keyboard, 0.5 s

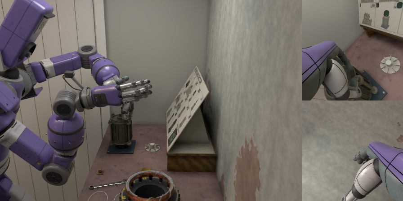R -49 258 861, 79 -17 59, 58 -10 -81, 96, tips 15 -12 123, 21 106 124, 4 106 125, -13 107 122. L -112 567 1276, 0 100 0, -33 0 -94, 10, tips 18 -29 107, 18 -65 108, 6 -43 74, -10 -40 66. Base. Camera 747, 0 35 94, 100 0 0

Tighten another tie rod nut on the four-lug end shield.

L> f12 x1
